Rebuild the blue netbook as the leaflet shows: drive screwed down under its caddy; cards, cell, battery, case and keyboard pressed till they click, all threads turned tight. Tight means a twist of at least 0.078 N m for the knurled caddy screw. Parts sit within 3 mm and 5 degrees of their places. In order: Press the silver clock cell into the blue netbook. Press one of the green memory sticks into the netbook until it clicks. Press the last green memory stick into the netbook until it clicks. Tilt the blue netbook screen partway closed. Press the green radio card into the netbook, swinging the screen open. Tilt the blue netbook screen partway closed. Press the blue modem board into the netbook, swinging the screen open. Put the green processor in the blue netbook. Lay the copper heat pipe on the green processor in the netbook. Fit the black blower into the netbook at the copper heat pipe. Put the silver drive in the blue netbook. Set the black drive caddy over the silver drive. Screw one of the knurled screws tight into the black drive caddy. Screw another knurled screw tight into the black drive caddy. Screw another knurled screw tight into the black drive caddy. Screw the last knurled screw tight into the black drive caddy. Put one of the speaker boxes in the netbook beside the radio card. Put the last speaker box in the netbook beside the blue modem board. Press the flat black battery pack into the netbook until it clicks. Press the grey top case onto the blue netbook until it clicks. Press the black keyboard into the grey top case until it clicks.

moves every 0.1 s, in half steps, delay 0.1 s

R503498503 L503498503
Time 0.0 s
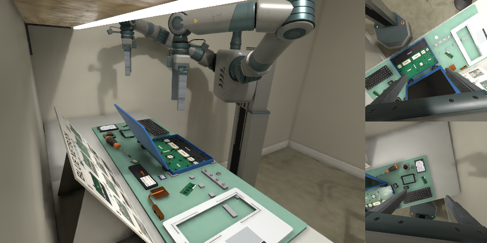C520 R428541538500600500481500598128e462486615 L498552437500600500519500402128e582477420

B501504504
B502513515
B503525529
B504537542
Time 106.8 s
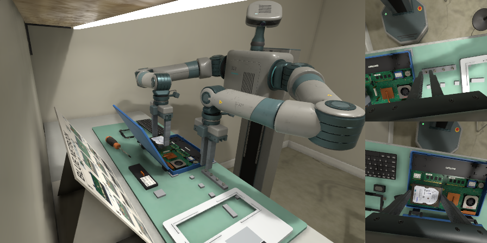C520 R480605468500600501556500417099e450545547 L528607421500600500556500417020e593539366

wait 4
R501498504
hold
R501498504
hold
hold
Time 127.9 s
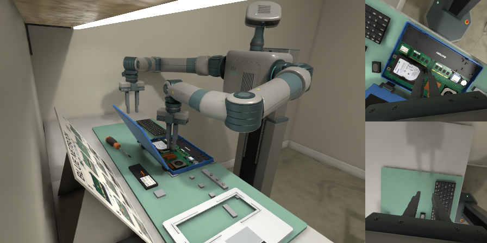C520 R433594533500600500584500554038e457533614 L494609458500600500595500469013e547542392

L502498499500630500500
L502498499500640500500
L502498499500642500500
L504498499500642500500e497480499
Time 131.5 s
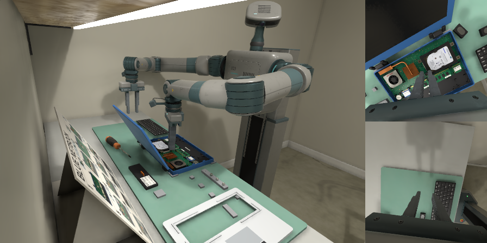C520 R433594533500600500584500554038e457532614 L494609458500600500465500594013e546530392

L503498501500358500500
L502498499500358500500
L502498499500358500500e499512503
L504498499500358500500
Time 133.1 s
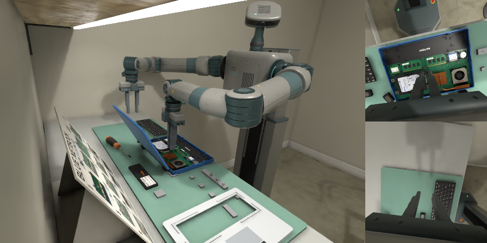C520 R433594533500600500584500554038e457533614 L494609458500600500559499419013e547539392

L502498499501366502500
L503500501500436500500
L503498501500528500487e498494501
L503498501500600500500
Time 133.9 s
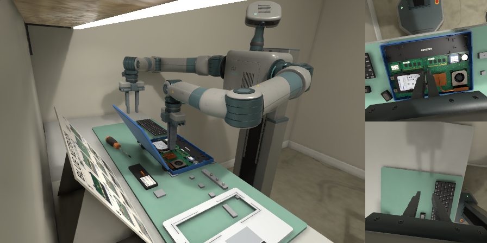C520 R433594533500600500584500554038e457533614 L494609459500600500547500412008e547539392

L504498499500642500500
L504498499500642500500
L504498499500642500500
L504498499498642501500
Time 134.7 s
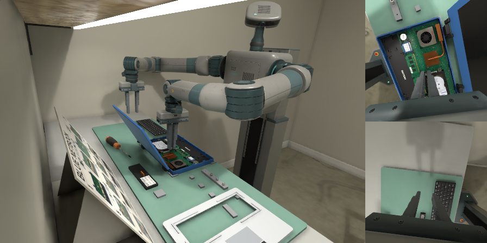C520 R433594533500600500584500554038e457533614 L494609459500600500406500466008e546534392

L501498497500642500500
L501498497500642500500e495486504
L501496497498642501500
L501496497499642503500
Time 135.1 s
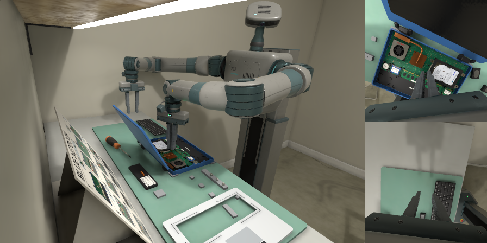C520 R434594533500600500584500554038e457533614 L494609459500600500412500548008e546532392

L501496497501642502500
L501496497500642500500
L501496497500642500500e498488501
L502496499501642502500
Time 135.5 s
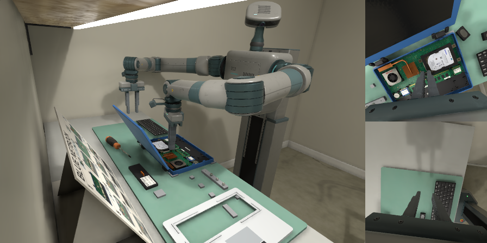C520 R433594533500600500584500554038e457533614 L494609459500600500479500598008e546531392

L502496499501642502500
L502496499501642502500
L502496499500612500500e497492503
L502496499500566500500
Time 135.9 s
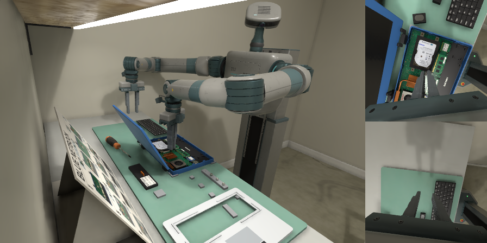C520 R433594533500600500584500554038e457533614 L494609458500600500559500581008e545529392

hold
hold
hold
L502496499501492502510
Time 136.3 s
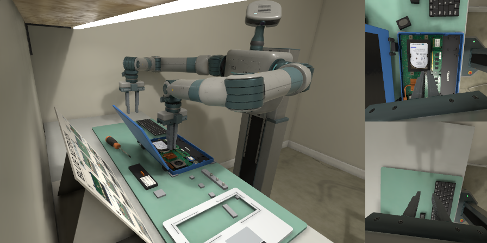C520 R434594533500600500584500554038e457532614 L494609458500600500573500568008e545528392

L502496499499454503505
L504498499498408501500
L504500501500376500500e497506503
L502500499500362500500
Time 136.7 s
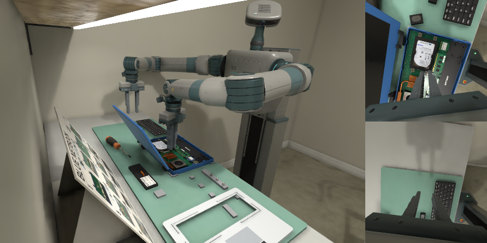C520 R434594533500600500584500554038e457532614 L494609458500600500547500588013e545528392

L502498499500360500500
L502498499500358500500
L504498499500358500500
L503500501500358500500e500508500
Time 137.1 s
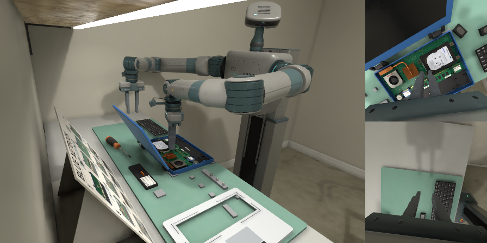C520 R433594533500600500584500554038e457533614 L494609458500600500466500594013e545530392

L502498499500360500500
L502498499500360500500
L502498499500360500500
L504498499498358501500
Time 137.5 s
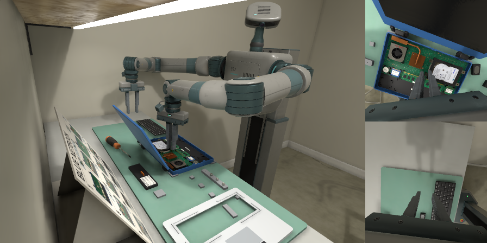C520 R433594533500600500584500554038e457533614 L494609458500600500407500537013e546531392

L503498501498358501500
L503498501500358500500
L503500501500360500500e499510503
L504498499500360500500
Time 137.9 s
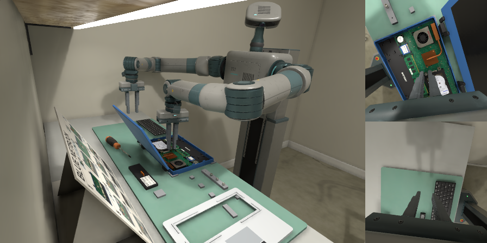C520 R433594533500600500584500554038e457533614 L494609459500600500411500454013e546534392

L504498499500360500500
L502498499500358500500
L502498499500358500500
L502498499500358500500e501516502
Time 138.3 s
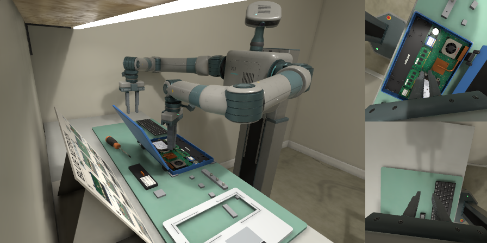C520 R434594533500600500584500554038e457533614 L494609458500600500475500403013e546536392

L503498501500360500500
L504498501500360500500
L504500501500360500500e501516502
L502498499501358502500
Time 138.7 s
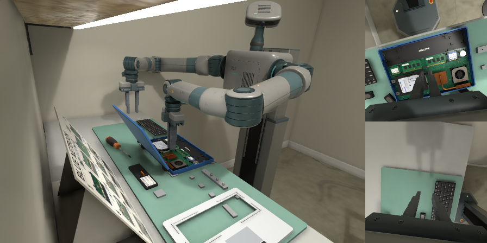C520 R433594533500600500584500554038e457532614 L494609459500600500556500417013e546539392

L502498499501358502500
L502498499500358500500
L504500499500360500500e499518504
L502498499500368500500
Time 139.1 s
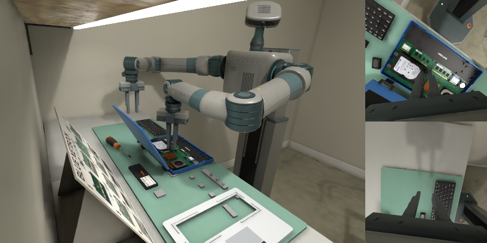C520 R434594533500600500584500554038e457533614 L494609458500600500599500488013e547542392

L502498499500406500500
hold
L502498499500484500500
hold
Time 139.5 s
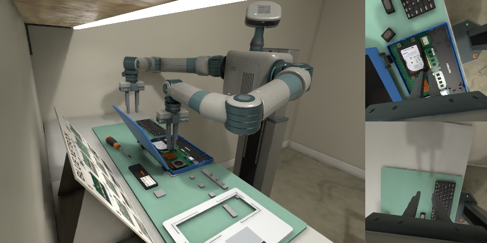C520 R433594533500600500584500554038e457533614 L494609458500600500592500538013e547544393

hold
L504498501500548500487
L504498501501594502500
L502500499501630502500e497480499
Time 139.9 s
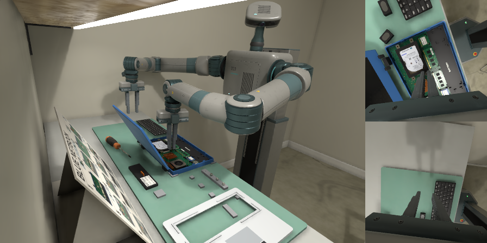C520 R433594533500600500584500554038e457533614 L494609458501600500597499526008e547544393

L502500499501638502500
L502500499500642500500
L502500499500642500500
L504500499498642501500
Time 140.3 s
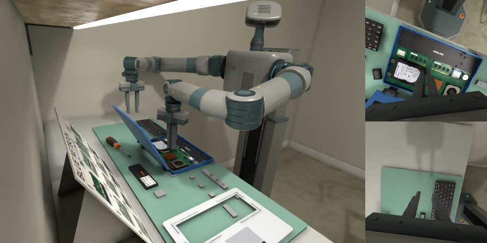C520 R434594533500600500584500554038e457532614 L494609458500600500585500447008e547541392

L504500499498640501500e494480502
L504498499498640501500
L504498499500640500500
L504498499500642500500
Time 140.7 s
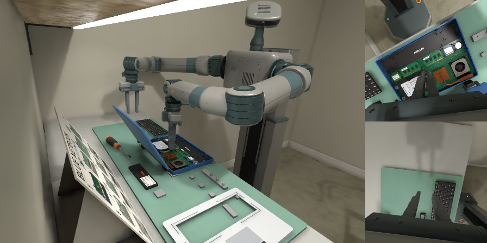C520 R433594533500600500584500554038e457533614 L493609459500600500516500401008e547537392

L504498499500642500500
L504498499498642501500e496484501
L504498499498640501500
L504498499498640501500
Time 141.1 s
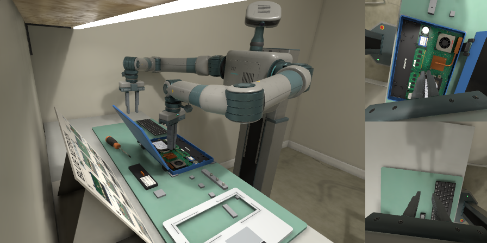C520 R433594533500600500584500554038e457533614 L494609459500600501436500423008e546535392

L504498499498640501500
L504498499498642501500e495486504
L504498499498642501500
L504498499500642500500
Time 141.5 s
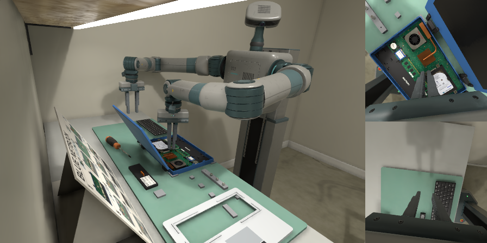C520 R433594533500600500584500554038e457533614 L494609459500600500400500496008e546533392

L504498499500640500500
L504498499500640500500
L501498497498640501500e495486504
L502498499498642501500
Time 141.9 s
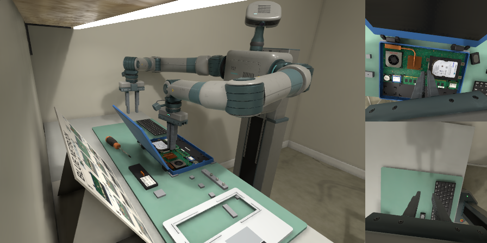C520 R433594533500600500584500554038e457533614 L494609459500600500439500579008e546531392

L502498499498642501500
L502498499500642500500
L502498499500640500500
L502498499500640500500e498488501
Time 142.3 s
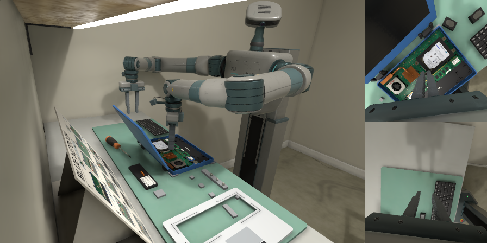C520 R433594533500600500584500554038e457533614 L494609459500600500509500600008e545529392

L502498499500634500500
L502498499500594500500
L502498499500550500500
hold
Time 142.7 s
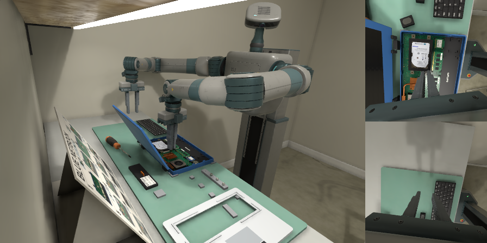C520 R433594533500600500584500554038e457533614 L494609458500600500571500570008e545528392

hold
hold
L502498499501452502510
L502498499501404502505
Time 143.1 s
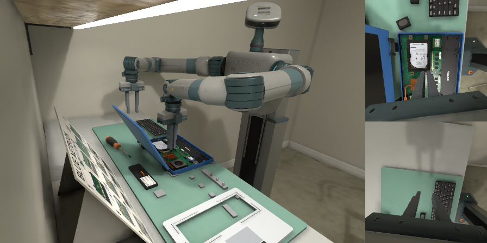C520 R433594533500600500584500554038e457533614 L494609458500600500573500568009e545528393

L504498499500370500500
L504498499500362500500e500506500
L502498499500360500500
L503498501500360500500
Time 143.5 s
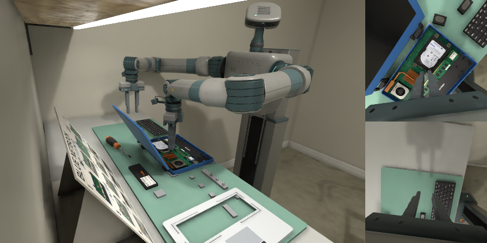C520 R433594533500600500584500554038e457533614 L494609458500600500508500600013e545529392

L503498501500358500500
L502498499500358500500e500506500
L502500499500358500500
L504500499500360500500
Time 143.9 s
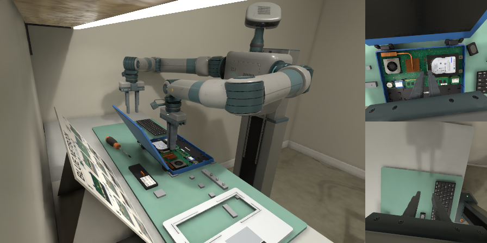C520 R433594533500600500584500554038e457533614 L493609458500600500430500572013e546530392

L504500501500360500500
L504498499500360500500
L502498499500358500500e499510503
L502498499500358500500
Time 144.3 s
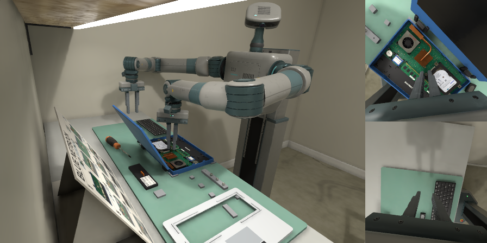C520 R433594533500600500584500554038e457533614 L494609458500600500400500495013e546532392

L503498501500358500500
L503498501500360500500e500510500
L502498499500360500500
L502498499500360500500
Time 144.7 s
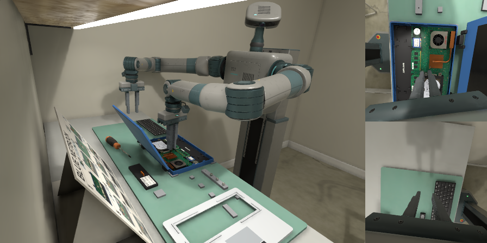C520 R434594533500600500584500554038e457533614 L494609458500600500438500422013e546534392

L503498501500358500500
L504498501500358500500e499510503
L504498499500358500500
L502498499500360500500
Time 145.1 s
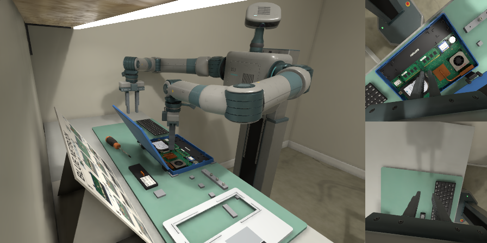C520 R433594533500600500584500554038e457533614 L494609459500600500518500402013e546536392

L502500499500360500500
L502500499500360500500e502514499
L502500499500358500500
L502500499501358502500
